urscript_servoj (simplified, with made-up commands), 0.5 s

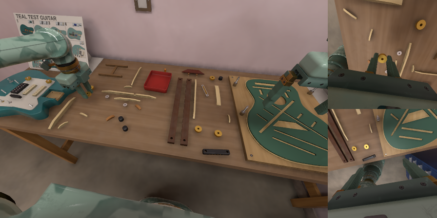R joints 115 61 -88 120 -117 126 -163, 393 -265 1120, 0 0 -100, 0 -100 0, 110. L joints 105 67 -107 96 121 -96 141, 475 407 966, 0 -1 -100, 99 -11 0, 24. Torso joints 331. Base. Head 10 52. Camera 143 13 1360, 61 11 -79, 17 -98 0
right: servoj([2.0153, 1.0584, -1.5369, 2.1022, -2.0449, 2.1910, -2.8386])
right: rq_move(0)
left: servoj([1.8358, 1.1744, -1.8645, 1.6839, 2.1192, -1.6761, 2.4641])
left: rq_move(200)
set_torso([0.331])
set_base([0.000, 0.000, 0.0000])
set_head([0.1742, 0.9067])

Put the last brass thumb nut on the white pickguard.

right: servoj([2.0151, 1.0603, -1.5373, 2.1019, -2.0450, 2.1905, -2.8404])
left: servoj([1.8366, 1.1732, -1.8648, 1.6847, 2.1196, -1.6773, 2.4665])
left: rq_move(254)
set_base([-0.030, 0.111, -0.0020])
set_head([0.1725, 0.9079])
